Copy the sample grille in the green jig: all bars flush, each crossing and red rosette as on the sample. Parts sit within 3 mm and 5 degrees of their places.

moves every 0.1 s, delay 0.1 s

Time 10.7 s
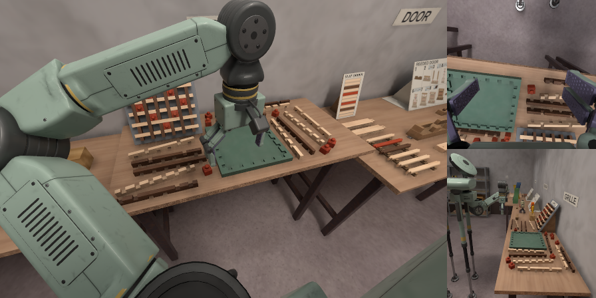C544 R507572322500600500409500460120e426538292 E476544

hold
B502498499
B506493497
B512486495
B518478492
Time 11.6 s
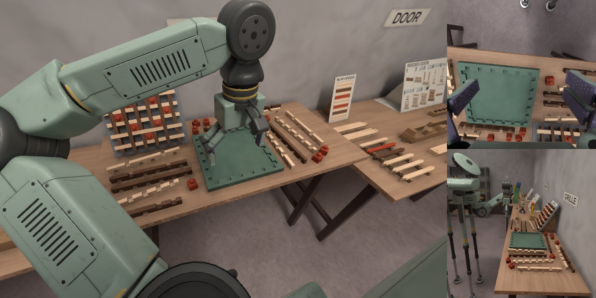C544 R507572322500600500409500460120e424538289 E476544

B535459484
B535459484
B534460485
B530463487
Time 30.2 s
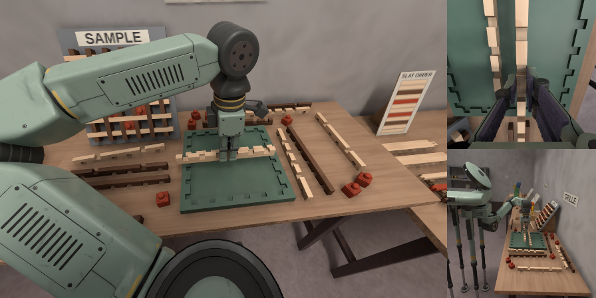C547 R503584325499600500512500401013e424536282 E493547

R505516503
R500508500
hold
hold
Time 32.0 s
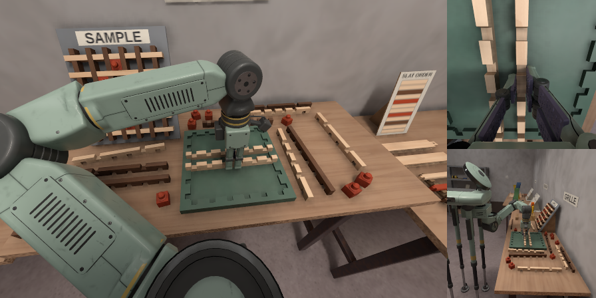C547 R506594326500600500511500401013e424543288 E493547

hold
hold
hold
hold
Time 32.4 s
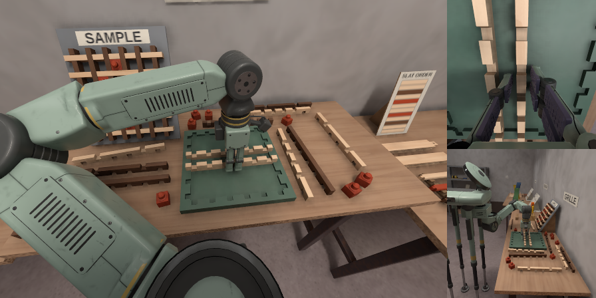C547 R506594326500600500511500401027e424543288 E493547

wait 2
R500489500
R500478504
R498474521500501500500
R495477540
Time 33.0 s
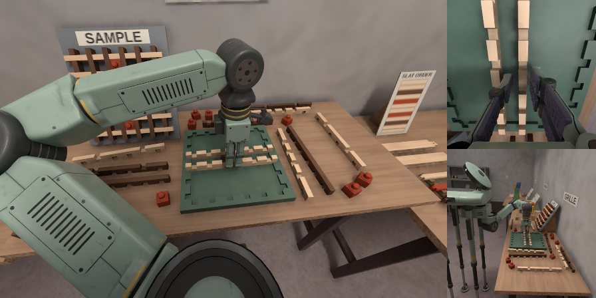C547 R506588327500600500511500401027e425542288 E493547

R493487556500502500500
R493496563
R492500569501502501500
R492501567501502501500
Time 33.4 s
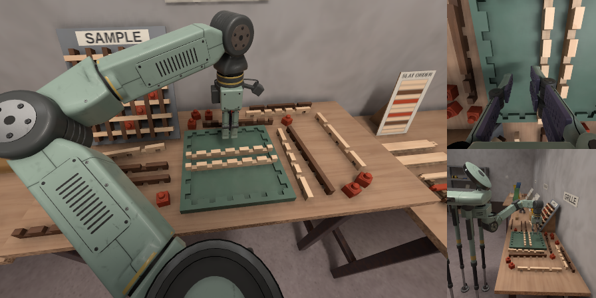C547 R503583351501600499509499400027e431541297 E493547

R493503559501502500500
R494506547
R496510529502501501500
R498511512
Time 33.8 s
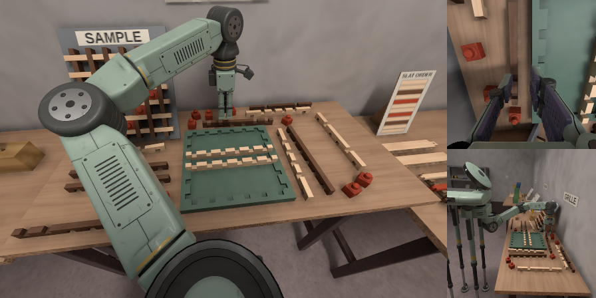C547 R500584374501600499507499400027e441544309 E493547

R500508504
hold
hold
hold
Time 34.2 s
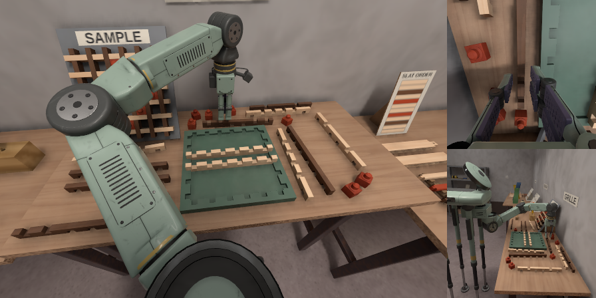C547 R500587376500600500506500400027e441546310 E493547

R500507500
R500514501
R500511501
hold
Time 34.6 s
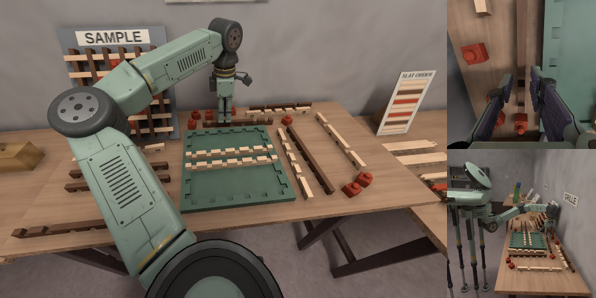C547 R500591376500600500506500400027e441547310 E493547

R500500500
hold
R500501500
R500506500
R499512500
R499513500
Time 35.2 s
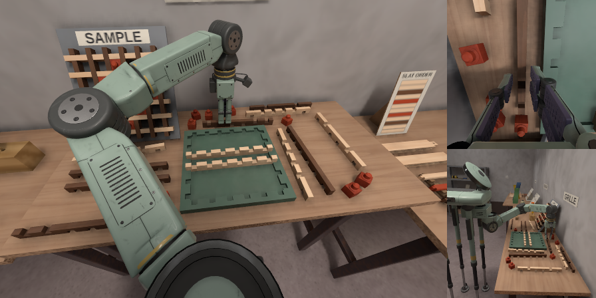C547 R500592376500600501506501400027e440548311 E493547

R500510499
R500505499
R500502500
hold
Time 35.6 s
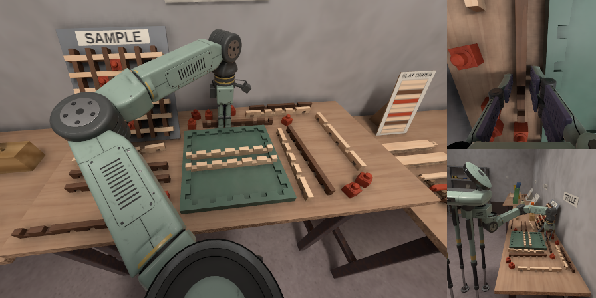C547 R500596376500600500506500400027e439550311 E493547

R500500500499501499479
hold
R500500500500500500500
hold
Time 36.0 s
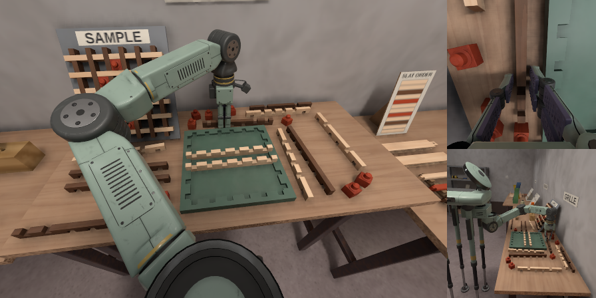C547 R500596376500600500505500400025e439550311 E493547

hold
hold
hold
hold
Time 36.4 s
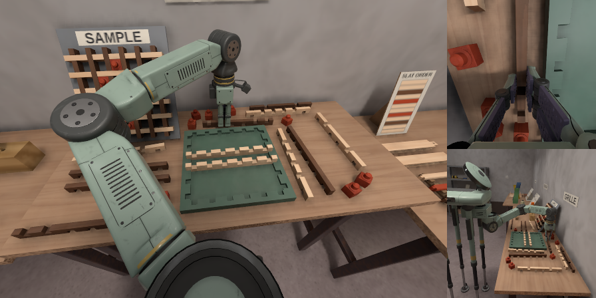C547 R500596376500600500506500400013e439550311 E493547

hold
hold
R500489500
R501477499500499500500
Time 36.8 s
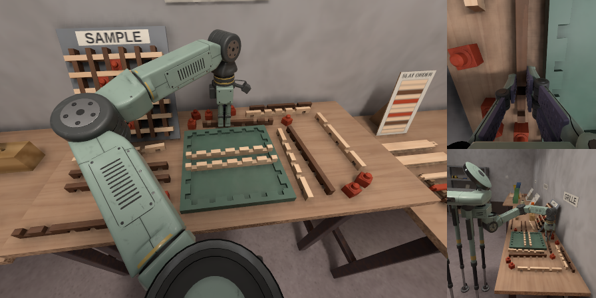C547 R500596376500600500506500400013e439550311 E493547

R505465493500494500500
R510461484500487500500
R517473472500477500500
R523489463500469500500
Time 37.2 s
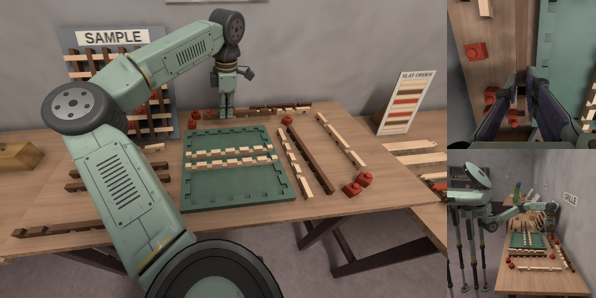C547 R502583373500600500515500401013e441543309 E493547

R525499459499465500500e496488489
R525500458499464500500e497494493
R525500459499465499500e498498497
R526501458499465499500e500500500
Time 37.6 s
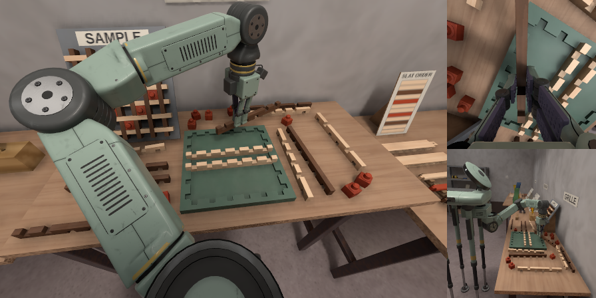C547 R511581358500600501555501417013e440537304 E493547

R526501458499464499500e502502503
R526501458499464500500e505502506
R527500458499464500500e507500507
R526501459499465499500e509500508
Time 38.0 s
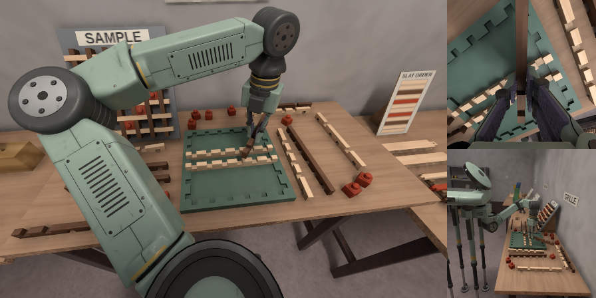C547 R523581338500600501592500462013e441536305 E493547

R522505464500470499500e509501508
R518509471500476500500e508505511
R511512483499485500500e505507509
R505512493e501506505
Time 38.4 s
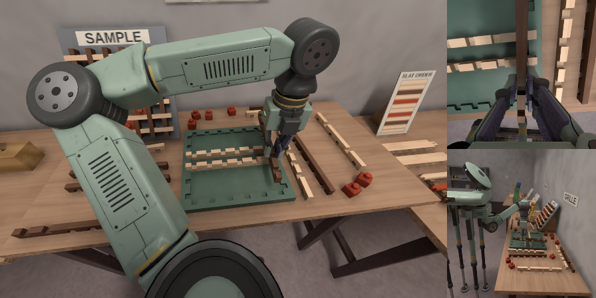C547 R533583323500600501600500505013e445536308 E493547

R501508499e499504502
hold
hold
hold
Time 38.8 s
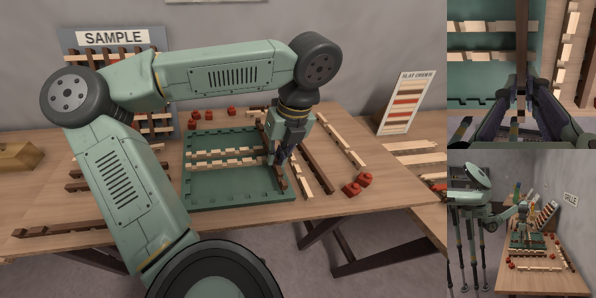C547 R534586321500600500599500511013e445538310 E493547

R500504500500499500500
R500508501
R500511501
R499511501
R500509500501500500500
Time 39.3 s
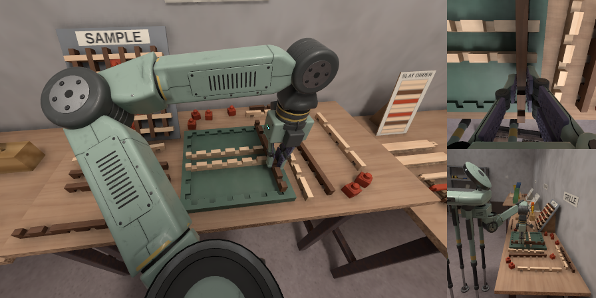C547 R534588321500600500599500512013e445539310 E493547

R500506500
R500505500
R500504500
R500504500
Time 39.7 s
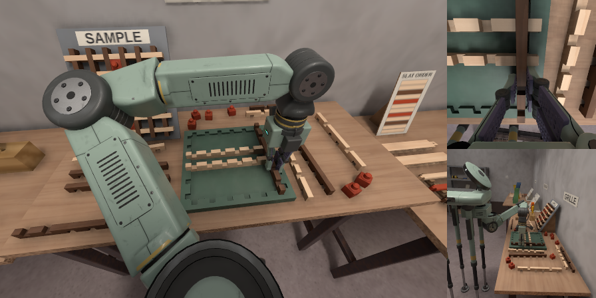C547 R534592321500600500599500511013e445540310 E493547

hold
hold
hold
R500502501499500499514
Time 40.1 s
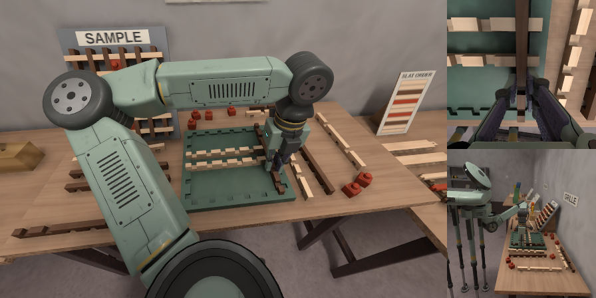C547 R534593321500600501599500511013e445540310 E493547

hold
R500501500
hold
hold
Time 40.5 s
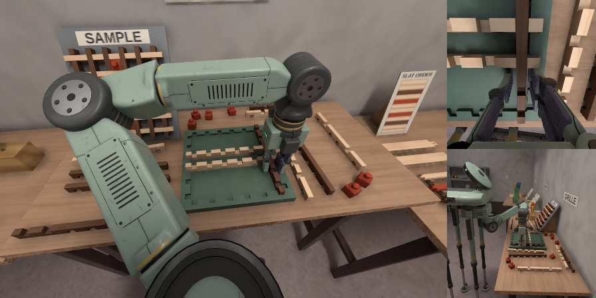C547 R534593321501600500599499512027e444541310 E493547

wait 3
R500490500
R496480499500501500500
R481476493500508501500
R464479486500517501500e472514483
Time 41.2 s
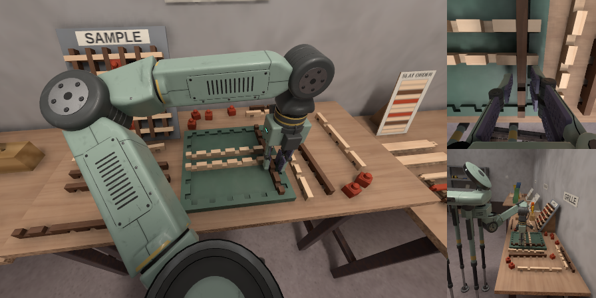C547 R533589321501600500599499511027e444539309 E493547

R450488481500523500500
R441496479500527500500e453523457
R437500477499529501500e451509435
R439501476499529501500e457502423
